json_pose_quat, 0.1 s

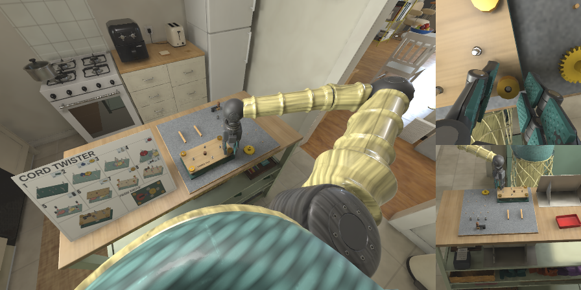R 472 -383 990, 0 0 -100, -58 -82 0, 36. Base. Head -36 50. Camera 113 -47 1594, 52 -38 -76, -59 -81 0
{"arm": {"position": [0.472, -0.383, 0.990], "rotation": [0.001, -0.953, 0.303, 0.002], "gripper": 0.036}, "base": [0.000, 0.000, 0.000], "head": [-0.629, 0.868]}

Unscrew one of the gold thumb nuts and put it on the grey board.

{"arm": {"position": [0.471, -0.383, 0.990], "rotation": [0.001, -0.867, 0.498, 0.002]}}
